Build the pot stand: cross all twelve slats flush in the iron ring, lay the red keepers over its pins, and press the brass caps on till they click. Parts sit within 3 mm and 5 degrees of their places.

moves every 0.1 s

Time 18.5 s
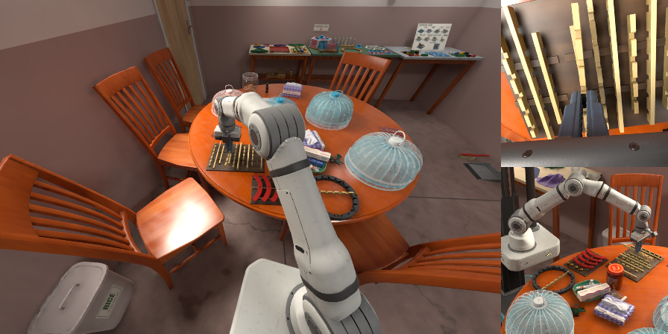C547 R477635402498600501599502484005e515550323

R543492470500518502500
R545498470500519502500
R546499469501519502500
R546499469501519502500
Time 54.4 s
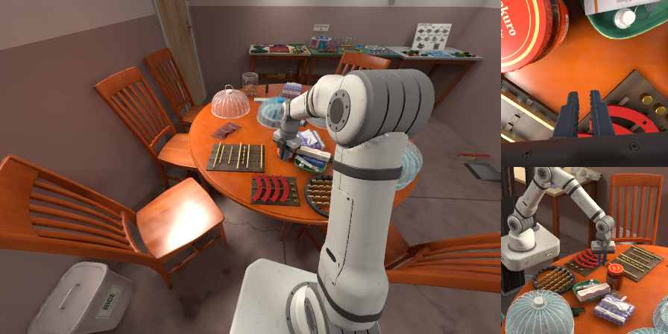C547 R536631387500600500571500430013e544529305

R458500519501480500500
R459500519500480501500
R459500518500480501500
R458500518500480500500
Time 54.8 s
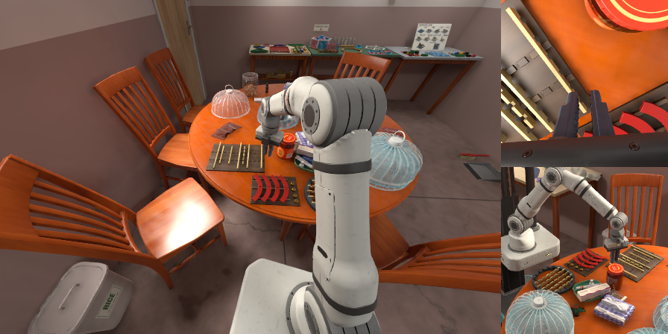C547 R518631395500600500588500453013e537533311

R458500518501480500500
R458500519501480500500
R459500518500480501500
R461502517500481501500
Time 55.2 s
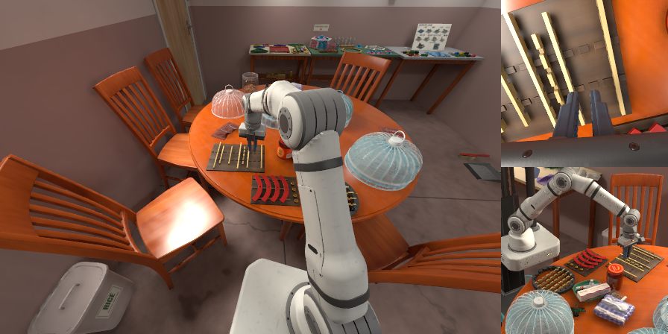C547 R503631401500600500597500477013e529540318

R466504516500483500500
R476508511500488500500
R486510506500493500500
R495506502
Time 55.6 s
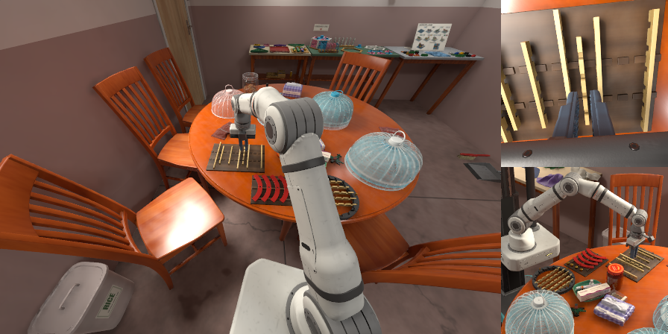C547 R492635406500600500600500496013e523547323

hold
R501500500
hold
hold
hold
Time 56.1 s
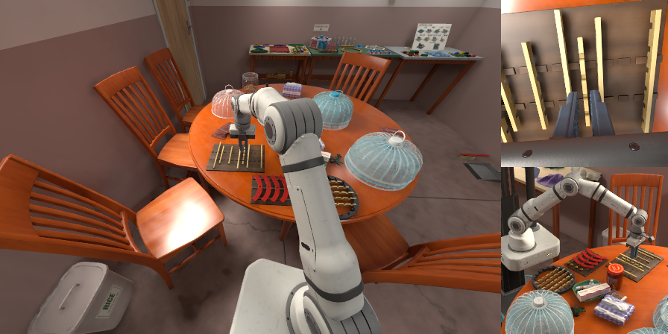C547 R492635406500600500600500496013e523547323

R500507500
R500515500
R500520500
R500518500
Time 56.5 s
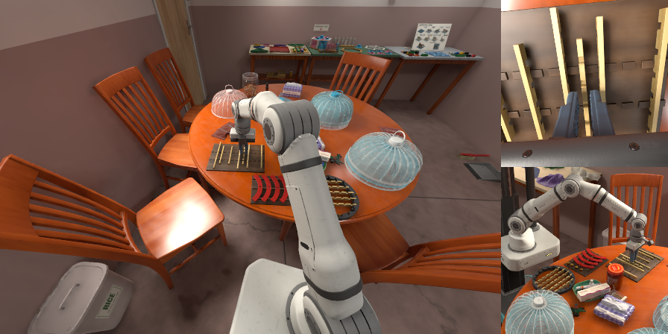C547 R492640406500600500600500496013e522549325

R500513500
R500509500
hold
hold
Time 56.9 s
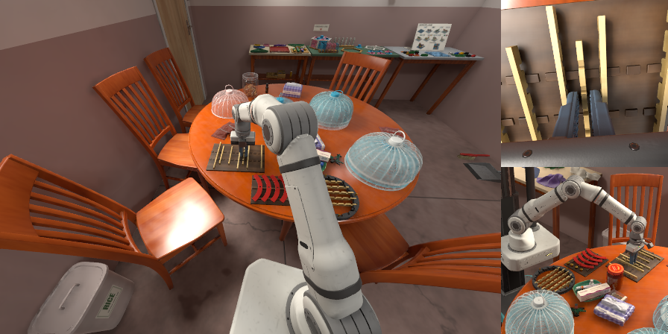C547 R492644406500600500600500496013e522550326

R500500500500500500487
hold
hold
hold
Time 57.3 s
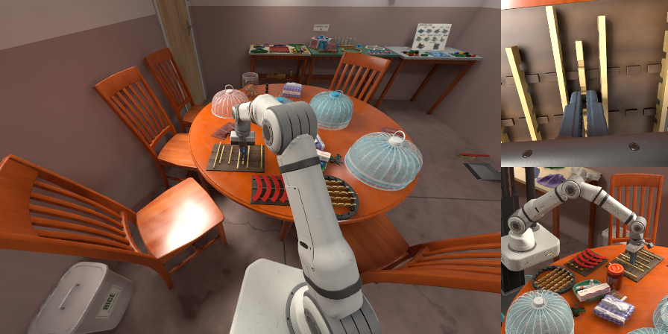C547 R492644406500600500600500496005e522550326

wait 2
R500491499
R502482497500501500500
R513475489501507501500
R525477479500513502500
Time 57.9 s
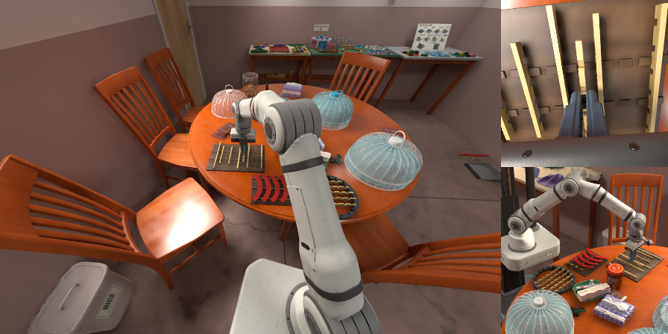C547 R494638404500600500600501492005e524546322

R534483471500516503500
R536492468500518502500
R537498468500519502500
R538499468501519502500
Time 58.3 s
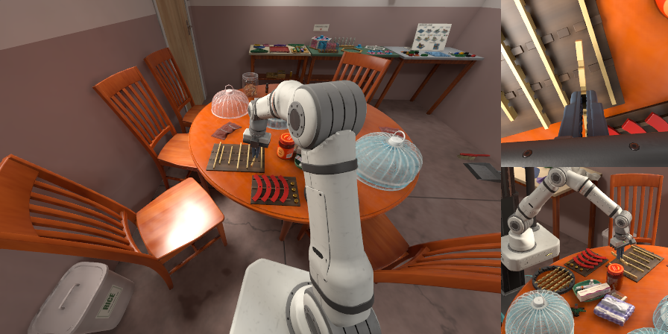C547 R509634392496600502594505467005e533534311

R538499468501519502500
R538499468501519502500
R537500468501519502500
R538500468501519501500
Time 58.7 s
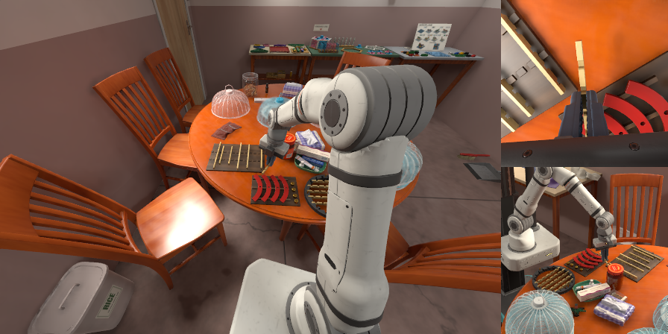C547 R524634379493600505582509443005e541526299

R538499468501518501500
R538499468501518501500
R538500468501519501500
R538500469501519501500
